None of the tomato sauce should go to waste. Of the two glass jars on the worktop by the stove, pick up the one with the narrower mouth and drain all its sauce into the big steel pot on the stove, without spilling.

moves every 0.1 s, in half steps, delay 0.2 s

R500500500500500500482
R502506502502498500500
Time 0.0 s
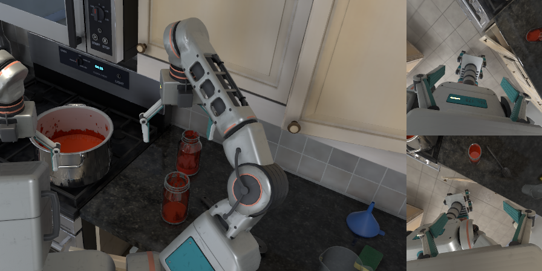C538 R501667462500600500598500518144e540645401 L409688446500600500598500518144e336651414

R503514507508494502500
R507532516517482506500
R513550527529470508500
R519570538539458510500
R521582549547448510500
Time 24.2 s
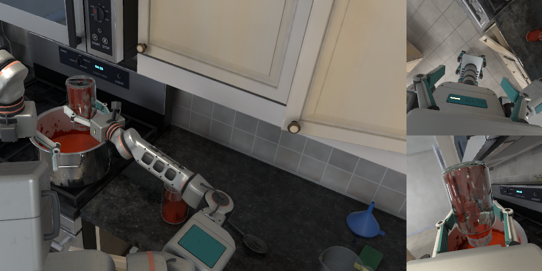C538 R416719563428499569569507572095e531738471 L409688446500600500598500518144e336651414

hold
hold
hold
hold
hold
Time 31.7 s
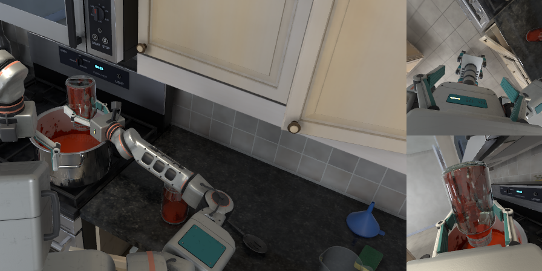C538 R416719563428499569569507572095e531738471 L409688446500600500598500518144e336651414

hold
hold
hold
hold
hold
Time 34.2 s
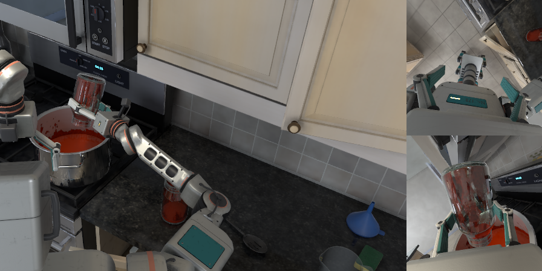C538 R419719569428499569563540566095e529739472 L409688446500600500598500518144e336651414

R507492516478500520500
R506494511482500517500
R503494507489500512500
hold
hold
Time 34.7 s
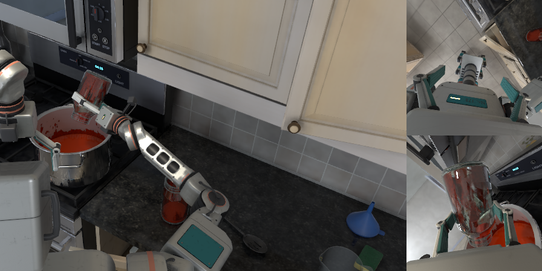C538 R420719573428500569555560558095e528738472 L409688446500600500598500518144e336651414

hold
R502496500500500500500
hold
hold
R500498500
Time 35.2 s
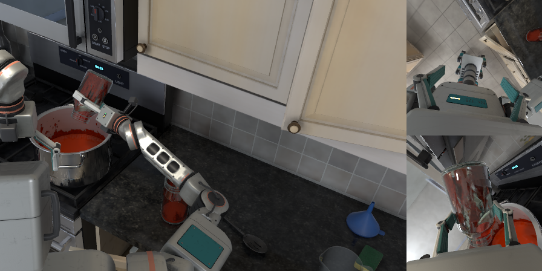C538 R420718573428500569554563556095e528739472 L409688446500600500598500518144e336651414

hold
hold
hold
hold
hold
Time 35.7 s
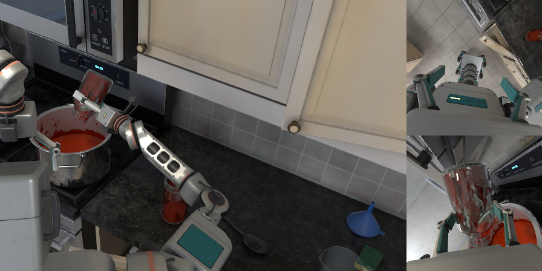C538 R420718573428500569554563556095e528739472 L409688446500600500598500518144e336651414

hold
R502496500495500503500
R503496505490500508500
R506492511480500518500
R507490516472500527500
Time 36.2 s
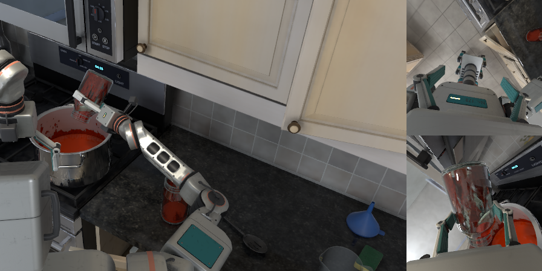C538 R420718573428500569553564556095e528739472 L409688446500600500598500518144e336651414

R509488518465500534500
R511486518460500537500
R513486517457500540500
R513484515455500540500
R512484511455500540500
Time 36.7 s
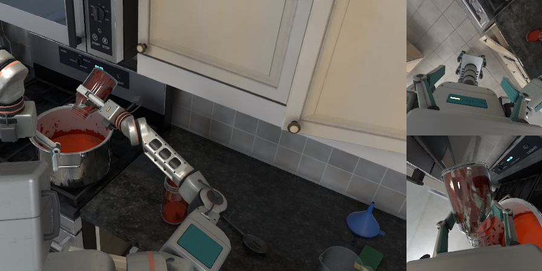C538 R422717576428501569541581542095e526738473 L409688446500600500598500518144e336651414

R511484508455502540500
R511484504455502542500
R512486500455502542500
R515486495457502542500
R514486491457502540500
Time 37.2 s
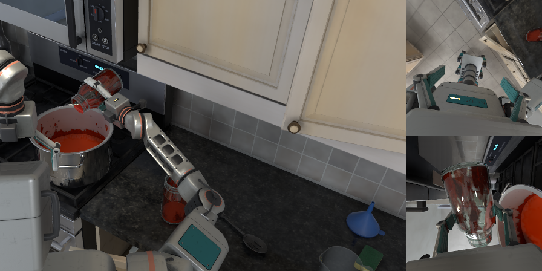C538 R424714579428503569516598513095e525739473 L409688446500600500598500518144e336651414

R515488487457502540500
R515488485455502540500
R516490481455504540500
R517490479455504540500
R517490475455504540500
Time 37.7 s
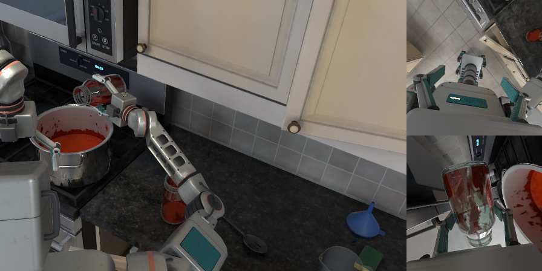C538 R427712577428504569488597482095e525742473 L409688446500600500598500518144e336651414

R518492473455504542500
R519492469457504542500
R519492467457504542500
R519494465457504542500
R521494466455506540500
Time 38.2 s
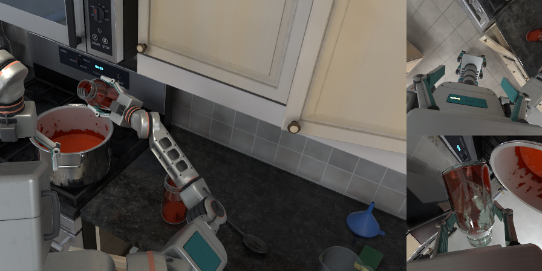C538 R430711572428506570461580454095e527746471 L409688446500600500598500518144e336651414

R521496466458506538500
R521496467460506537500
R518496473469504531500
R512498480477502522500
hold
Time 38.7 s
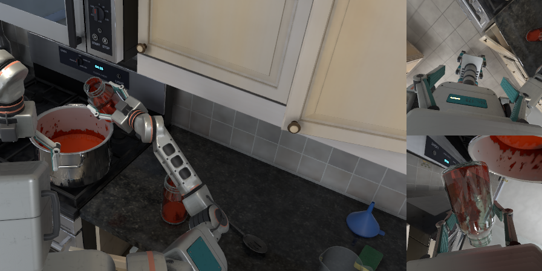C538 R434710566429507570441549436095e529752468 L409688446500600500598500518144e336651415

R503498495
hold
hold
hold
R500498502502500498500
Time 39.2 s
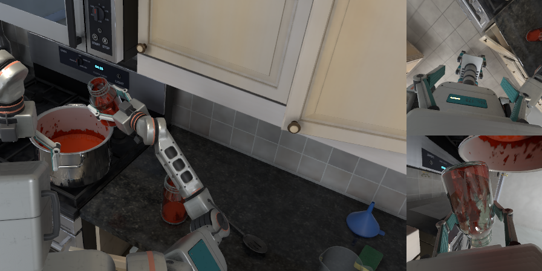C538 R436710563429508570437536432095e530754467 L409688446500600500598500518144e336651414

R497498504505500495500
R494498509512498490500
R489498514520498484500
R485498522527496477500
R483498525533496470500
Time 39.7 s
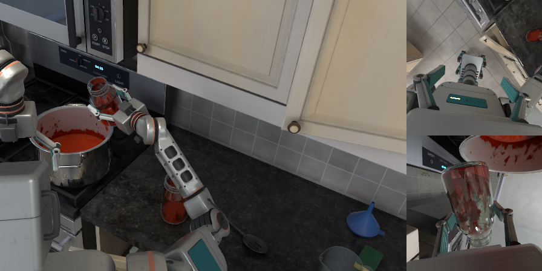C538 R436710564429507570437539433095e530753467 L409688446500600500598500518144e336651414

R482498527535496466500
R482500527538496465500
R482500527538496465500
R482502527538496465500
R482500527540496465500
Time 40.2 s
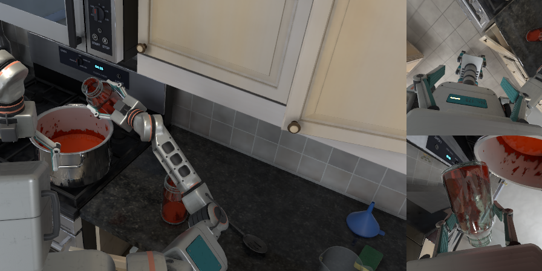C538 R433710569429506570449564442095e528749469 L409688446500600500598500518144e336651414

R485502525540496465500
R485502523540496465500
R485504522540496465500
R488504520540498465500
R487504516540498465500
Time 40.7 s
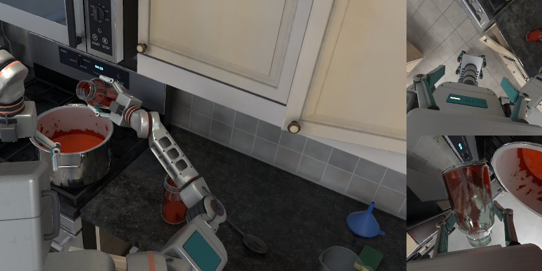C538 R429711574428505569469586461095e526745472 L409688446500600500598500518144e336651414

R487504514540498465500e491490506
R489504512540498465500
R488506510540498465500
R489506506540498463500
R489508504540500463500
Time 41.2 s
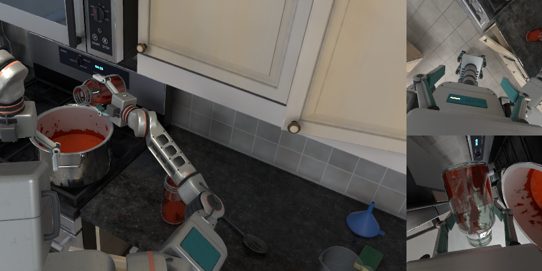C538 R426712578428503569491599486095e525742473 L409688446500600500598500518144e336651414

R490506500540500465500
R490508498540500465500
R491508496537498467500
R491508494535498468500
R493506494530498473500
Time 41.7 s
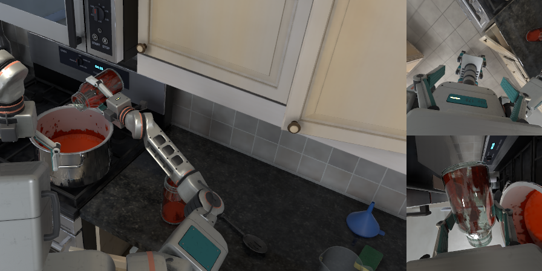C538 R424714579428502569515598513095e524740473 L409688446500600500598500518144e336651414

R495504495522500480500
R497502495515500485500
hold
R498498498505500495500
hold
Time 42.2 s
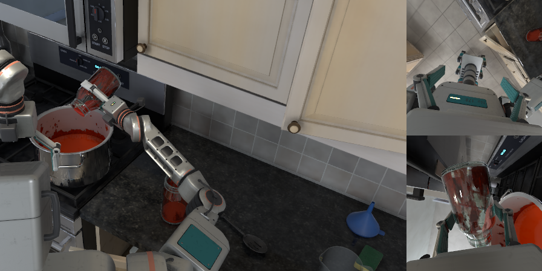C538 R423716578428501569531590531095e526739473 L409688446500600500598500518144e336651414

hold
hold
hold
hold
hold
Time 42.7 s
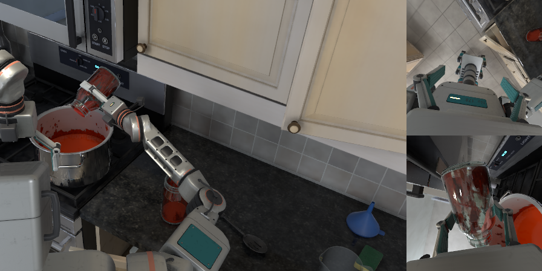C538 R423716578428501569533589533095e526738473 L409688446500600500598500518144e336651414

hold
hold
hold
hold
hold
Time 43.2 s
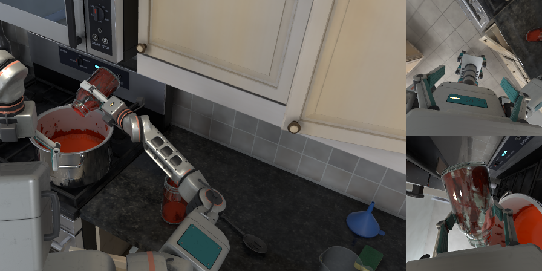C538 R423716578428502569533589532095e526738473 L409688446500600500598500518144e336651414

hold
hold
hold
R498498498504500499500
R499500496507500495500
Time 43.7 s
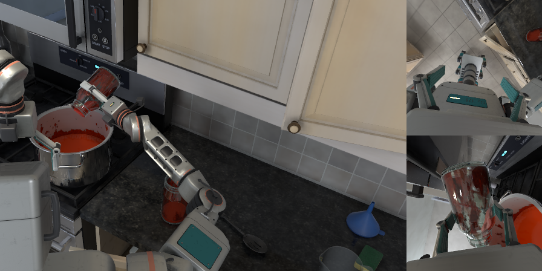C538 R423716578428502569533589532095e526738473 L409688446500600500598500518144e336651414

R495502493513500488500
R494502491520500484500
R491502484527498477500
R488504479534498474500
R487504475539498471500
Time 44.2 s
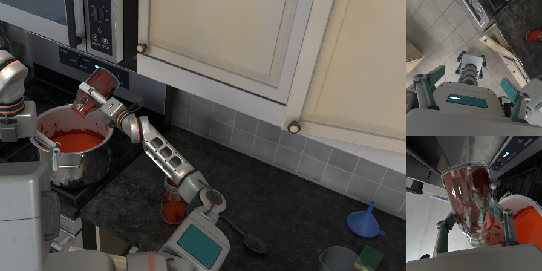C538 R422717577428501569537585537095e526738473 L409688446500600500598500518144e336651414

R486504471541498470500
R484502468543498470500
R483500464543498470500
R483498462543500470500
R482496460543500470500
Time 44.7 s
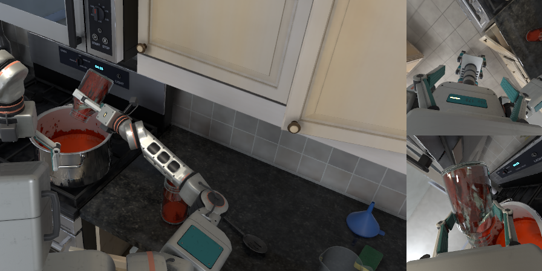C538 R420718572427498568551565557095e528740472 L409688446500600500598500518144e336651414

R482496460541500468500
R482494460541500468500
R484494460541500470500e504522493
R484494460541502470500e502524492
R486494467536502473500e501520494
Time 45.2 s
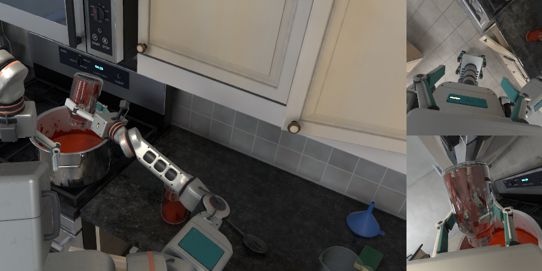C538 R416717565426494567561534571095e529743471 L409688446500600500598500518144e336651414

R488492471531502478500e503508496
R492494480522502482500e502502498
R495494487515502489500e504496499
R498496491509500494500e502498500
R499496496505500497500
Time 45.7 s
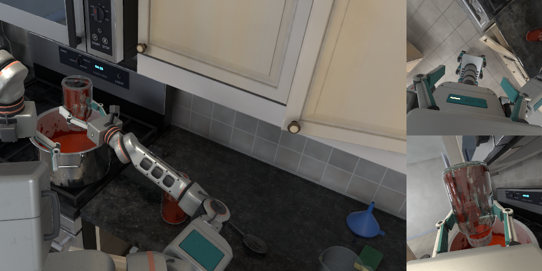C538 R413717558425491566566505575095e530746470 L409688446500600500598500518144e336651414

hold
hold
hold
R500420500
R500368500
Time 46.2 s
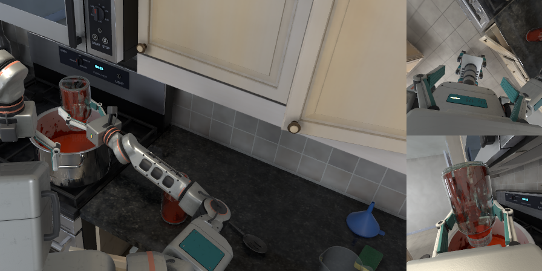C538 R413716558425491566566500575095e530745470 L409688446500600500598500518144e336651414

R500428498
R501532496
R502524500
R501452504
R500468500
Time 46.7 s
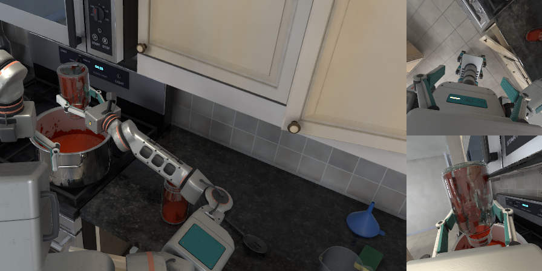C538 R413706557425492566566500575095e531736472 L408688446500600500598500518144e336651414

R498542491
R499526496
R503454505
R502470502
R498542491
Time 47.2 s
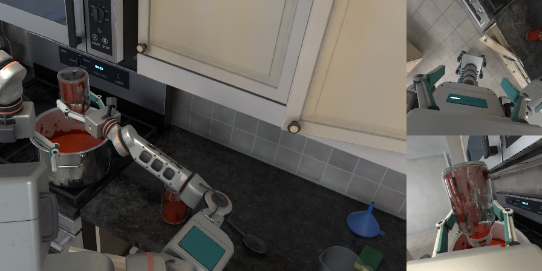C538 R413710557425492566566500575095e530740471 L408688446500600500598500518144e336651414

R499524494
R503454505
R501472504
R497556493
R497600493
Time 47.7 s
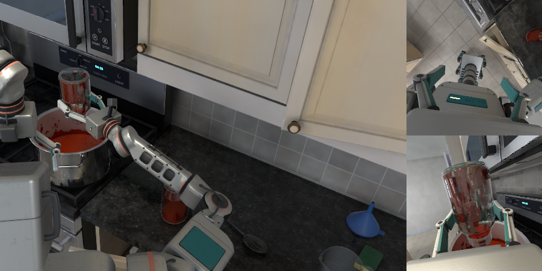C538 R413707558425491566566501575095e530738472 L409688447500600500598500518144e336651414

R504580503
R503534505
hold
hold
R500500500
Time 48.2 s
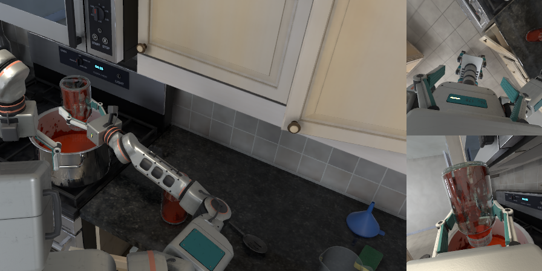C538 R413716558425491566566500575095e530745470 L409688447500600500598500518144e336651414

hold
hold
R498496498
R498498500
hold
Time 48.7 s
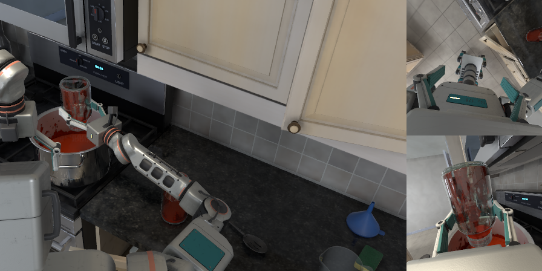C538 R413717558425491566566500575095e530745470 L409688446500600500598500518144e336651414

hold
hold
hold
hold
hold
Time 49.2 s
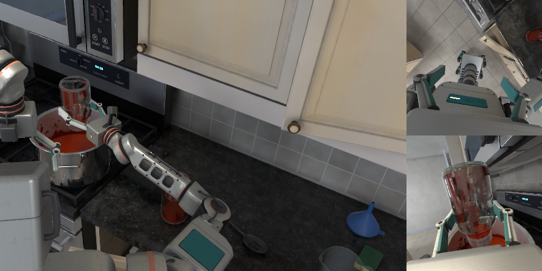C538 R413717558425491566566500575095e530745470 L409688446500600500598500518144e336651414

hold
hold
hold
hold
hold
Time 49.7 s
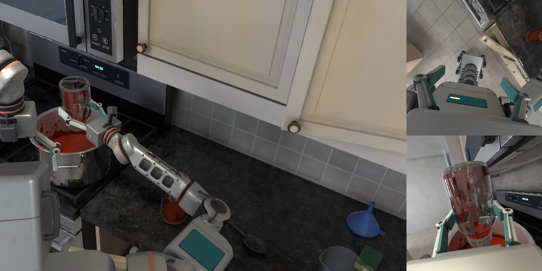C538 R413717558425491566566500575095e530745470 L409688446500600500598500518144e336651414

hold
hold
hold
hold
hold
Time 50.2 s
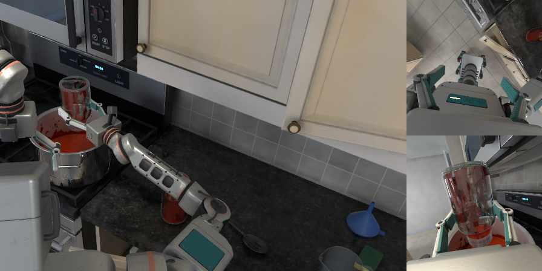C538 R413717558425491566566500575095e530745470 L409688446500600500598500518144e336651414

hold
hold
hold
hold
hold
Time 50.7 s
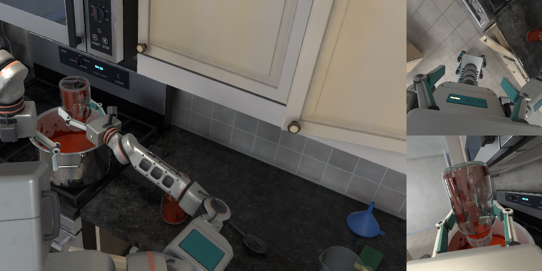C538 R413717558425491566566500575095e530745470 L409688446500600500598500518144e336651414

hold
hold
hold
hold
hold
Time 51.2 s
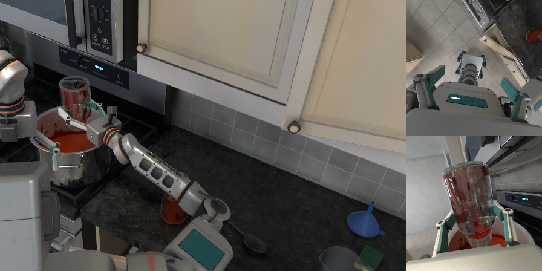C538 R413717558425491566566500575095e530745470 L409688446500600500598500518144e336651414

hold
hold
hold
hold
hold
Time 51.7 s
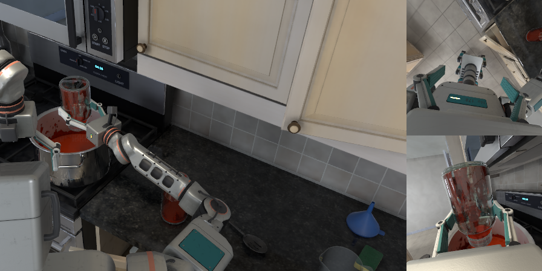C538 R413717558425491566566500575095e530745470 L409688446500600500598500518144e336651414

hold
hold
hold
hold
hold
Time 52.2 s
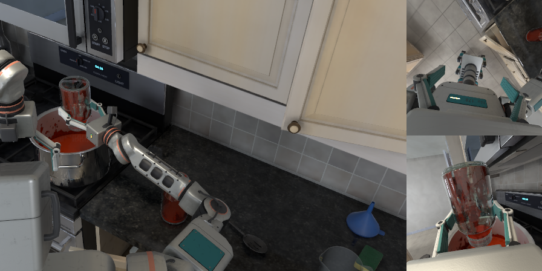C538 R413717558425491566566500575095e530745470 L409688446500600500598500518144e336651414

hold
hold
hold
hold
hold
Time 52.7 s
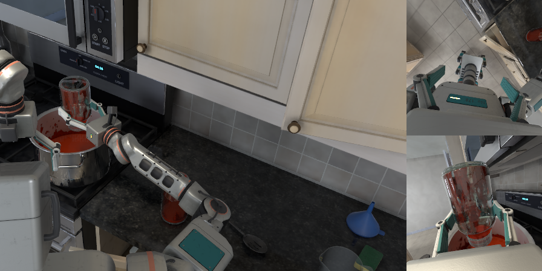C538 R413717558425491566566500575095e530745470 L409688446500600500598500518144e336651414

hold
hold
hold
hold
hold
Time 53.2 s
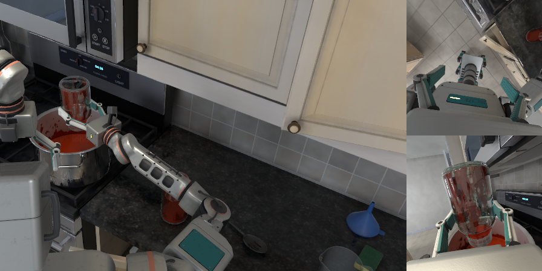C538 R413717558425491566566500575095e530745470 L409688446500600500598500518144e336651414

hold
hold
hold
hold
hold
